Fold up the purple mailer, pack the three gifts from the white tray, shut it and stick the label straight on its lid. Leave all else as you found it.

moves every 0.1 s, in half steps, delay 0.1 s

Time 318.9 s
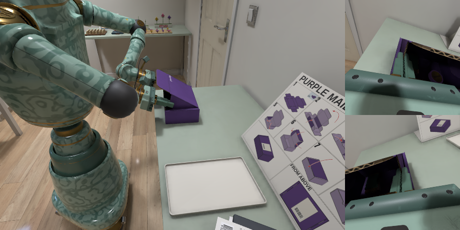C535 R499605417594533505503506400002e467559350 L496604465594532510512494401002e454552522

hold
L499502499501502501516
hold
L499500499
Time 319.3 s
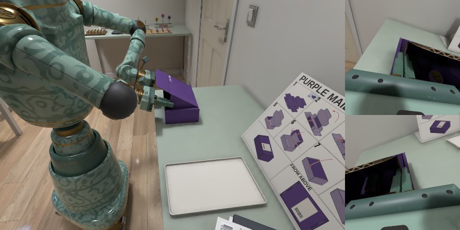C535 R499605417594533505503506400002e467559350 L496605465594532509512494401013e454552522

L500500500500500500500
L493498498
L459486498e471536522
L429476504500502503500e447556543
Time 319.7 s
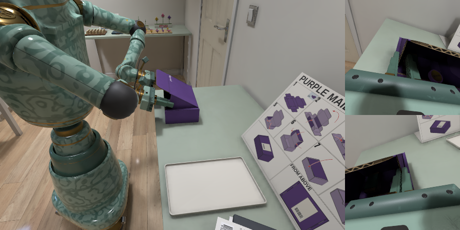C535 R499605417594533505503506400002e467559350 L495604465594532509512494401018e452555524

L446476533498508513500e449508571
L482482562498516524500e457442597
L511482570498520530500e458402601
L528480564498520532500
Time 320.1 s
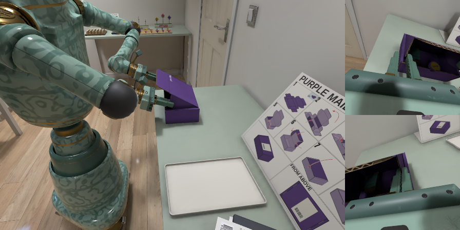C535 R499605417594533504503505400002e467559350 L486600472591542503506494400018e444552537

L544476549498520532500
L557476534496520534500
L565476513495520532500
L567476494495518532500
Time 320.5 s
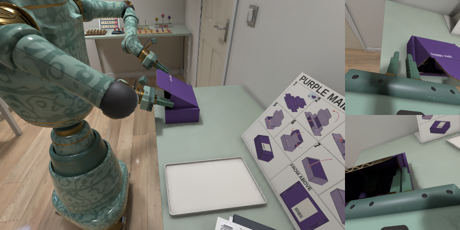C535 R499605417594533504503505400002e467559350 L497595483575565487491490401018e436525551

L563478473495518532500e536438465
L556480457497520531540e548446449
L548486446497520531540e552454439
L537490437497520531540e552468433
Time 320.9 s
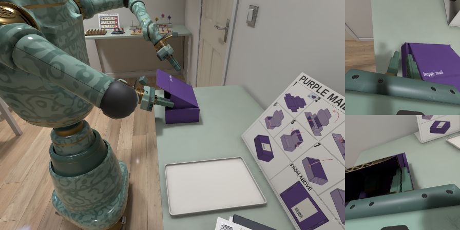C535 R499605417594533504503505400002e467559350 L509591478558578476481484403026e443515544

L524496430497520531540e548484435
L513500427497520531540
L504504424497520531514
L500512425495520532500
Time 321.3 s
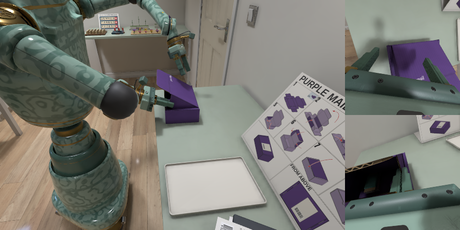C535 R499605417594533504503505400002e467559350 L516591461530589466470475408110e456513526

L498528438495518532500
L500544453495518530500
L499544476497512517500
L499536493
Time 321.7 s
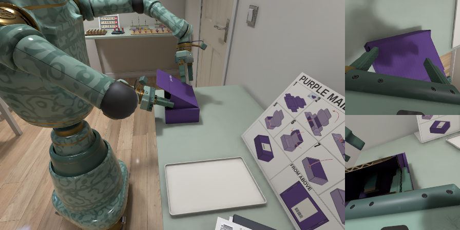C535 R499605417594533504503505400002e467559350 L516598448504592460464464414110e463525514

R499498501 L499530501
L499528501
L499522501
hold
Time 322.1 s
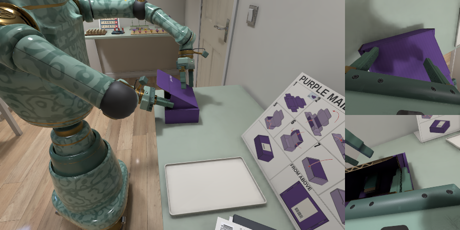C535 R499605417594534504502505400002e467559350 L516602448504592460464464414109e463527513

L499520501497500503500
hold
L496518501
R501496501502498496516
